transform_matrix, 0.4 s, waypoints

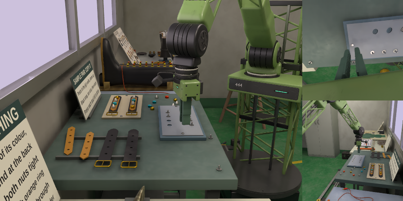R 909 81 845, -1 -1 -100, -66 -75 1, 14. Base. Camera 1618 528 1181, -74 -60 -30, -63 78 0
matrix: 0.748 -0.663 -0.006 0.909 -0.664 -0.748 -0.005 0.081 -0.001 0.008 -1.000 0.845; gripper: 0.014
base: 0.000 0.000 0.000

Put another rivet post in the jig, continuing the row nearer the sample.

matrix: 0.749 -0.663 -0.001 0.997 -0.663 -0.749 -0.002 0.214 0.001 0.002 -1.000 0.843
